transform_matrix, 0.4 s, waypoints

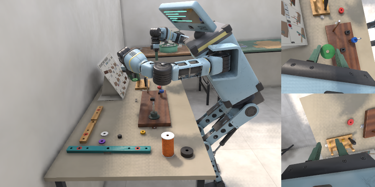R 410 -339 212, 0 1 -100, 0 100 1, 46. L 561 59 180, -19 -44 -88, -92 39 0, 46. Base. Camera 420 1377 617, 8 -92 -38, -100 -5 -7
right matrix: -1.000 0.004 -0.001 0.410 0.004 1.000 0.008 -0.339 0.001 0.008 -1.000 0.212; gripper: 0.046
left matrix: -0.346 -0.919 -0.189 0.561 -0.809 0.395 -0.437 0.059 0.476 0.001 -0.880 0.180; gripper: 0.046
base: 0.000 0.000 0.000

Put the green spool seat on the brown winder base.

right matrix: -1.000 0.005 0.000 0.410 0.005 1.000 0.008 -0.339 0.000 0.008 -1.000 0.212
left matrix: -0.639 -0.684 -0.351 0.492 -0.600 0.729 -0.328 -0.037 0.480 0.001 -0.877 0.187; gripper: 0.037
